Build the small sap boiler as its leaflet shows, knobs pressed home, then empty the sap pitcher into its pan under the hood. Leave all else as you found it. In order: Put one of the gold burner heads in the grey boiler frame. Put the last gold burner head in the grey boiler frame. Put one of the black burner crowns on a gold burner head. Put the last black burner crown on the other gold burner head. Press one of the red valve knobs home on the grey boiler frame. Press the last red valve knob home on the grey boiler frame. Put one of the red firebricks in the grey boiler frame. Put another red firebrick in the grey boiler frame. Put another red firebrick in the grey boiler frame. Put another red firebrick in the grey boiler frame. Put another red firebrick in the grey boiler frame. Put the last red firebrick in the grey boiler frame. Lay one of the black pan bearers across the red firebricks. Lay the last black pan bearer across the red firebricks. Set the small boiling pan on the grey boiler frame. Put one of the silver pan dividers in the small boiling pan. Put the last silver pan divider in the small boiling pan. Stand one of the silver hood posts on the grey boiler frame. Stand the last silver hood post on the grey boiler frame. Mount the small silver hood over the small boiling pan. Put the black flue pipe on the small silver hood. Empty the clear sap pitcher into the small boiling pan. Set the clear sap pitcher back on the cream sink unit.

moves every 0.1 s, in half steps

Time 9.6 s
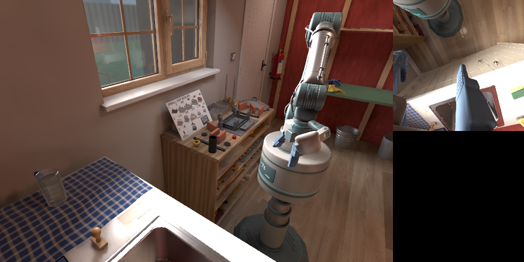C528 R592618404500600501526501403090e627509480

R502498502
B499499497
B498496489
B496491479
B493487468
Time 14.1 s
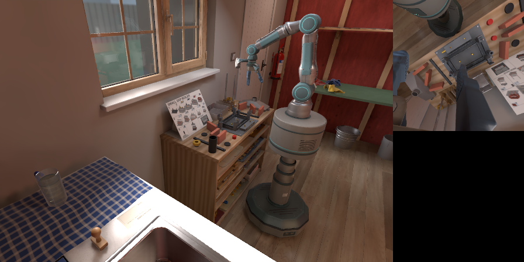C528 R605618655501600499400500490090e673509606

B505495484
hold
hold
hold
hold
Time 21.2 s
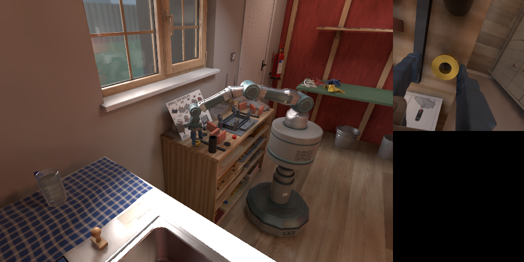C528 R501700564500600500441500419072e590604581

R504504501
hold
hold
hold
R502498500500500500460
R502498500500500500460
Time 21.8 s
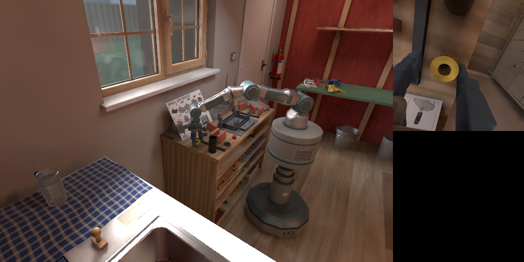C528 R501701564500600500441500419072e589604581

R502498500500500500460
R504496501500500500460
R504496501500500500490
R502496500500500502490
R502484500500500502490
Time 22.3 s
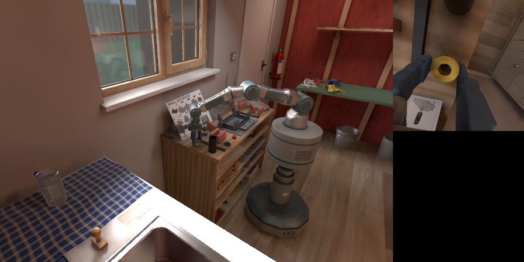C528 R501701564500600500441500419055e590604581

R504462501
R504444503
R504442503
R502458500
R502480500
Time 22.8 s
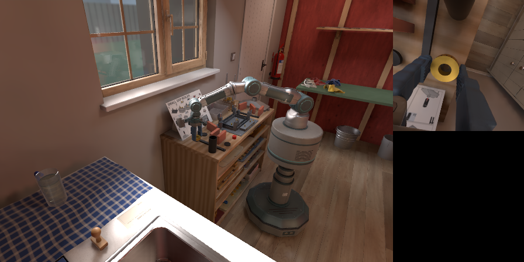C528 R501690564499600500441499419055e591598582

R504494501
hold
hold
R504472503
R509448507
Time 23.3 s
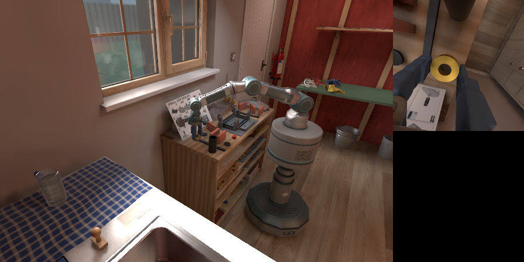C528 R501689565500600500441500419055e592596582

R525428526500502500500
R544428546500506498500
R563448571500508498500
R577476589500508498500
R584492596500508498500
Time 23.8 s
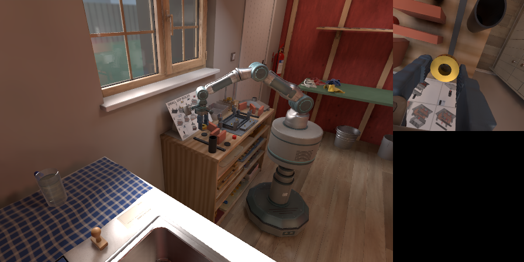C528 R514675579499600499437499422055e602574590

R584494596502508498500
R584496596502508498500
R584496596502508498500
R586498596502510498500
R586498596502510498500
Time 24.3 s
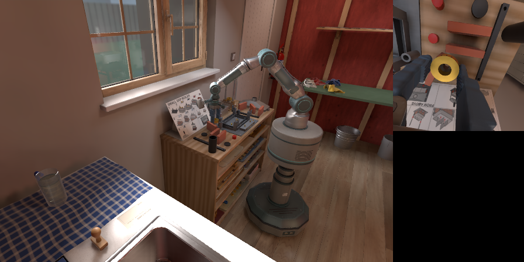C528 R537675605499600500431499427055e617557602

R584496596500508498500
R582496596500508498500
R584496596502508498500
R584498594502508498500
R582498592502508498500
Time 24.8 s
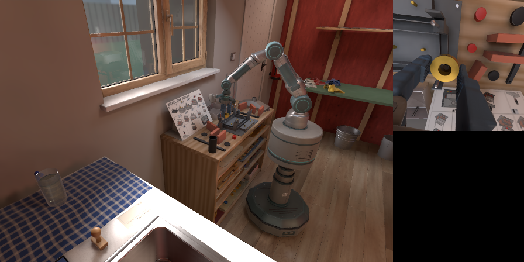C528 R559675631499600499426498433055e630547614

R577502587503508496500
R561518569503506496500
R542538548502504498500
R521554525
R509562509
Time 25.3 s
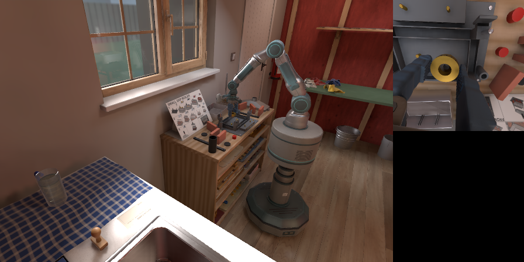C528 R573683647500600499422499437055e632548623

R502558500
R502546500
R502528498
R502514498
hold
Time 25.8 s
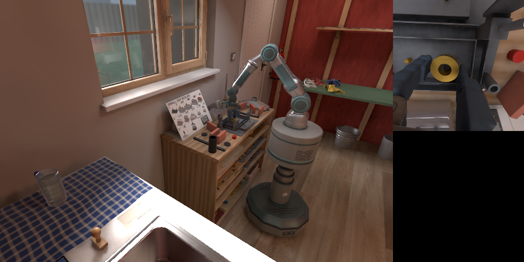C528 R573695648500600500422500437055e626553626

R502498498
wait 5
R500496498
R501496496
hold
hold
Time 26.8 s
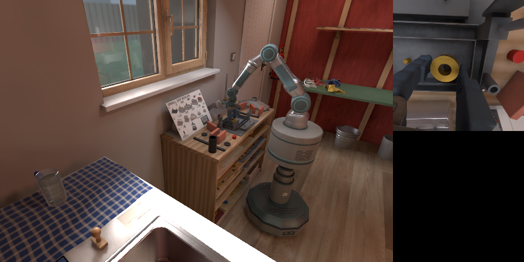C528 R573695647500600500422500437055e626553625

hold
R500504498
R501512496500500498500
R503520496
R503522496
R502512498
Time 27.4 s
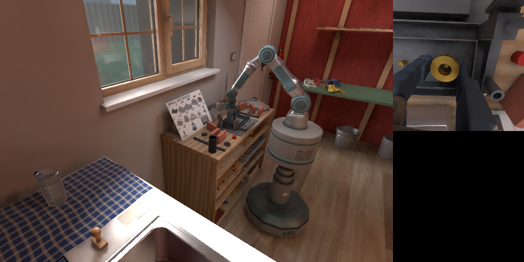C528 R573699647501600500422501437055e623556626

R502502498
hold
hold
R500500498500500500514
R500500498500500500508
hold
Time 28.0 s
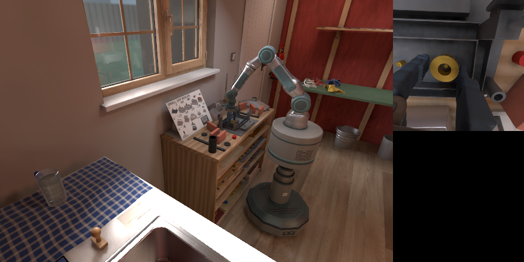C528 R573700647501600500422501437069e622557626

hold
hold
hold
R503496496
R499494496
R499480496
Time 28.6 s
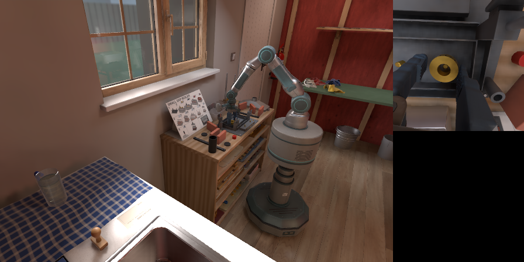C528 R573700647501600500422501437063e622556626

R501462496
R502440498
R502420498
R502418498
R502434498
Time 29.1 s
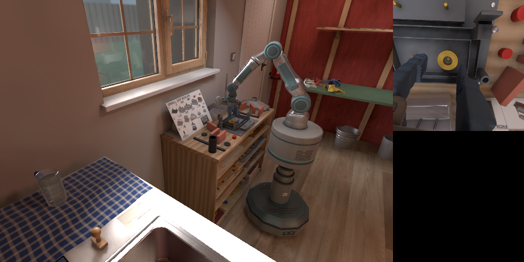C528 R573684646501600500422500437063e631548622

R502458498
hold
hold
R500498498
hold
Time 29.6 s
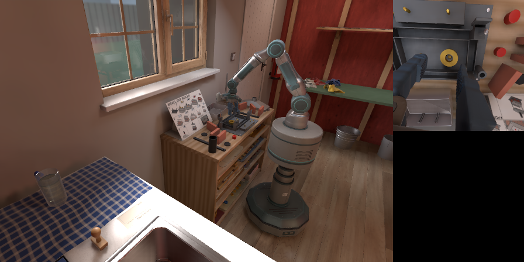C528 R573679646501600500422501437063e634546621

B502498500
B509494500
B519487500
B529480501
B538474501
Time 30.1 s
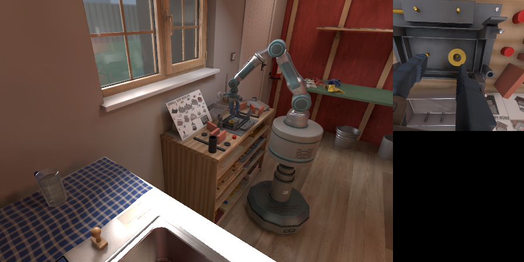C528 R577679654501600500423501437063e639546629

B544470501
B549466501
B552464502
B553463502
R502498498 B552464501
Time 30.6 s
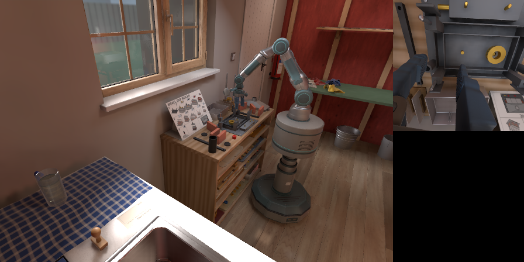C528 R593679681501600500423501436063e655546656

B549466501
B544470501
B537475501
B529480501
B519486501
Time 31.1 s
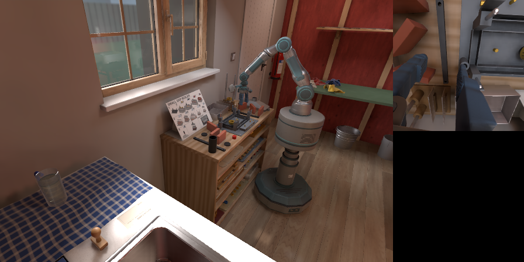C528 R606679704501600500423500436063e667546679

B509494500
hold
hold
hold
hold
